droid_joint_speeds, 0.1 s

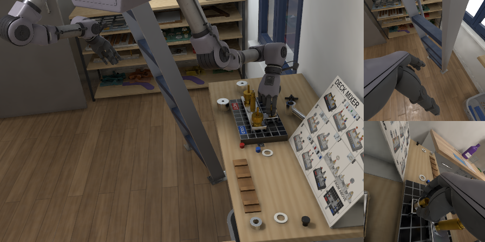R joints 7 15 69 3 -111 159, 300 -452 87, 0 0 -100, -97 -25 0, 24, tips 16 26 124, 22 66 125, 5 65 125, -12 42 56, -27 38 52. L joints -61 5 139 3 -49 58, 158 250 219, 9 -53 -84, -70 -63 33, 96, tips 15 12 123, 26 -105 124, 5 -106 125, -16 -106 122, -40 -102 103. Torso joints 734. Base. Camera -828 -941 867, 63 54 -56, 60 -80 -10

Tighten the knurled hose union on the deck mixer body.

[0.00, 0.03, 0.01, 0.02, -0.04, 0.01, 0.91, -0.024, -0.057, 0.036, 0.002, 0.027, 0.006, 0.000, 0.015, 0.012, 0.000, 0.000, 0.000, 0.000, 0.000, 0.000, 0.00, -0.01, 0.00, 0.00, 0.00, -0.01, 0.00, 0.000, 0.000, 0.000, 0.000, 0.000, 0.000, 0.000, 0.000, 0.000, 0.000, 0.000, 0.000, 0.000, 0.000, 0.000, 0.000, 0.000, 0.000, 0.00]
